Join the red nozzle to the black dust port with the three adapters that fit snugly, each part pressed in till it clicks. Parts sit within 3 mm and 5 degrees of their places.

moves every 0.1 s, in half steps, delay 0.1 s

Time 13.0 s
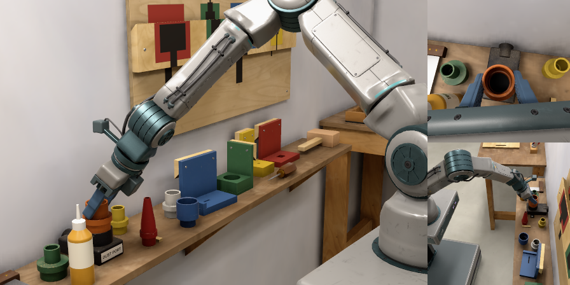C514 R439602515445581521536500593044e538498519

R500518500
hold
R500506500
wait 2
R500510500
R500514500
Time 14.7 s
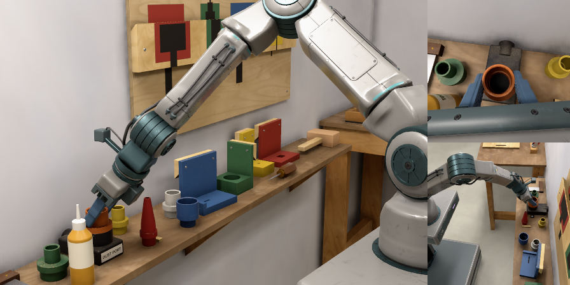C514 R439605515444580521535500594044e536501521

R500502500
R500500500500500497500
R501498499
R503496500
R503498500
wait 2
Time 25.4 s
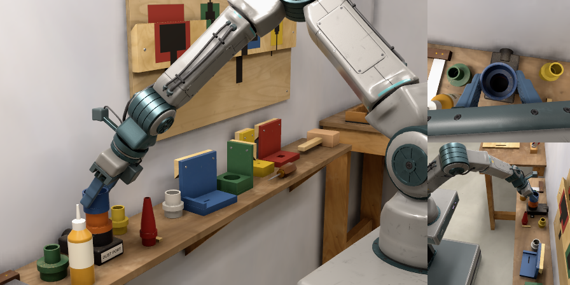C514 R439595515445581520535500594051e540493514

hold
hold
hold
R500500500
R500498500
R501500499
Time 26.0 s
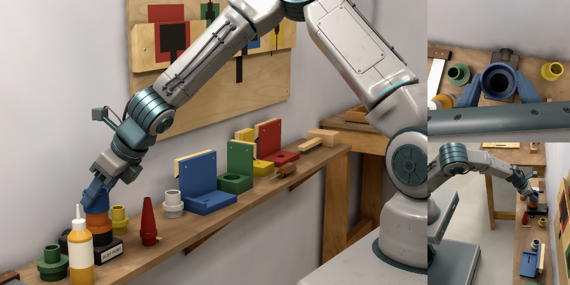C514 R439595515445581520535500594050e540493514

hold
R500502500
hold
hold
R500502500500500497525
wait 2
R501502499
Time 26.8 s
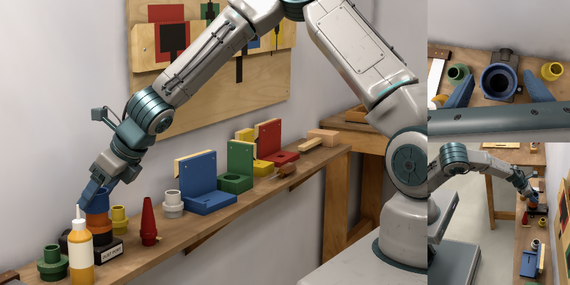C514 R439595515445581521535500594075e539493514

hold
hold
hold
R508482500
R520462500500502500500
R535442510500510500500
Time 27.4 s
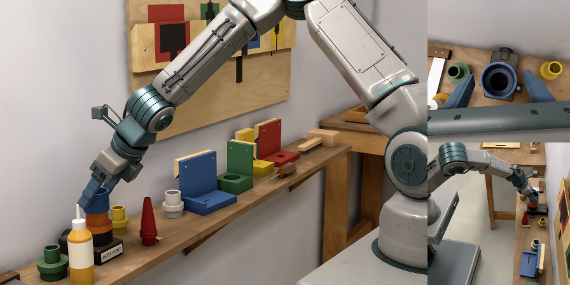C514 R440593515446582521535500594075e540492514

R547438524500518500500
R553452541500528500500e548462480
R553474552500534500497
R546496559500536500500
R538508558500538500500
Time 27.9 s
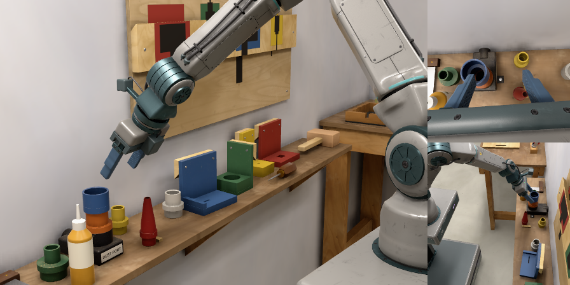C514 R452582524452581532555500584072e551483508

R536516555500538500500
R531520554500538500497
R530522552500536500500
R529524551500538500500
R527526549500538500500
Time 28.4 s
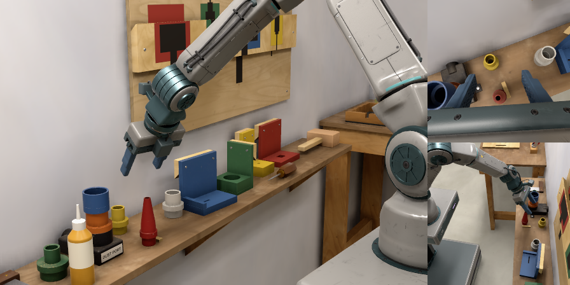C514 R461587538465582546579500561069e550483508

R526528548500538500500
R527530549500536500500
R524530549500536500496e480526526
R526534551500538500500
R526538554500538500495
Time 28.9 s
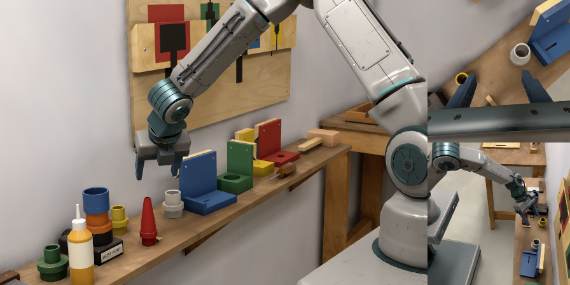C514 R468594551482582555595500531065e545488512

R526542554500536500500
R524542552500534500500
R520540545500528500500
R514532534500520500500
R507518516
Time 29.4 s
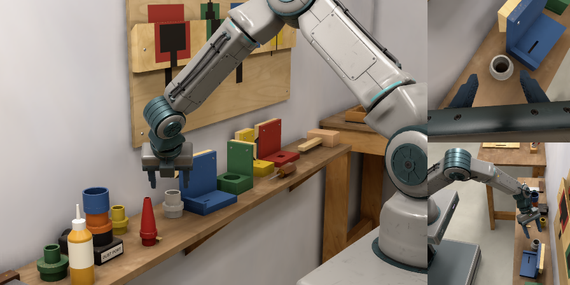C514 R474605564499582557600500501064e539497519

R503506506
hold
R500500500
R500502500
R500512508
R502524518
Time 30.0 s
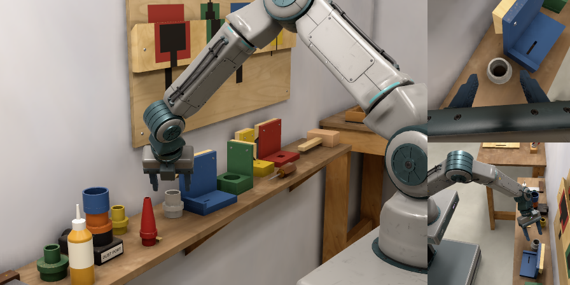C514 R474606565500582557600500499064e538499520

R500532525
R500534525
R502532521
R500524517
R500512508
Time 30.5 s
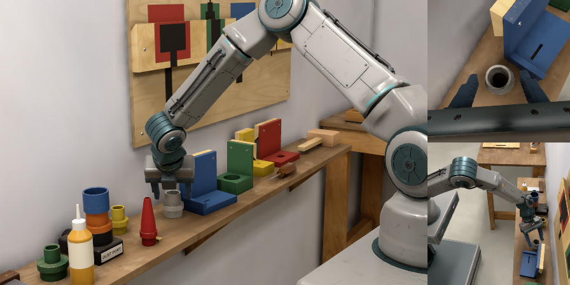C514 R474614571500582557600500499064e536505524

hold
hold
R500500500499500499460
R500500500499500499460
R500500500500500500460
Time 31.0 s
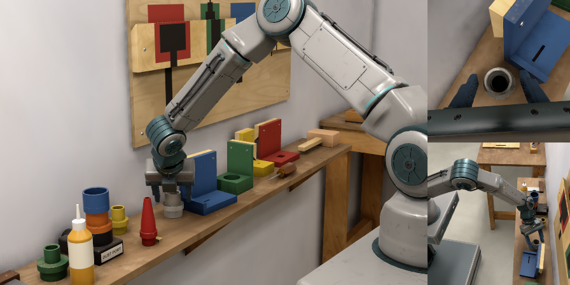C514 R474616572501582557600500499050e535506524

R500498500500500500463
hold
R500500500
hold
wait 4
R499476493e511488497
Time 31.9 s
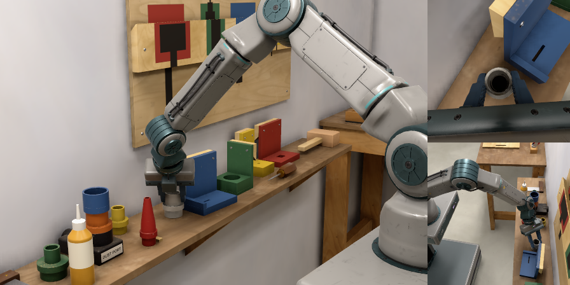C514 R474616572501582557600500499036e535506525

R496450484500496500500
R489428466501482501500
R483422449500470500500
R480426441500462500500
R478438439500460500500
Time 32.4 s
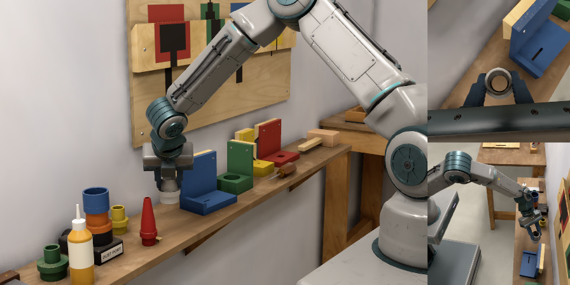C514 R472603565494582557599500511036e541497520

R477448441500460500500
R477452441500460500500e534464477
R477454441500460500500
R477458441500460500500
R476460439500460500500
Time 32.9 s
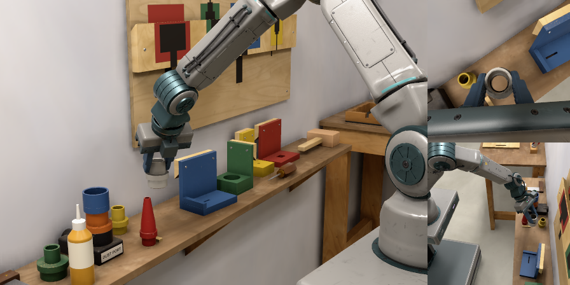C514 R466589550474582551589500546036e550485512

R476462439500460500500
R476464439500462500500
R474466435500462500500
R470468431500460500500
R469470427500460500500e516496501
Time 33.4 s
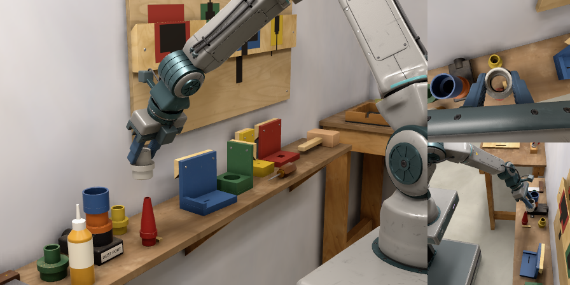C514 R460579533457582539567500574036e556479506

R461476422500460500500
R459484422500464500500
R460496435500472500500
R467508453500480500500
R480510477
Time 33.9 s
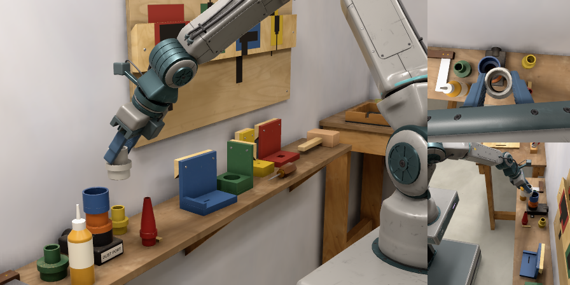C514 R450574514447582524540499592036e556480507

R491504494499496501500
R500500500
hold
R500500500
R492500503
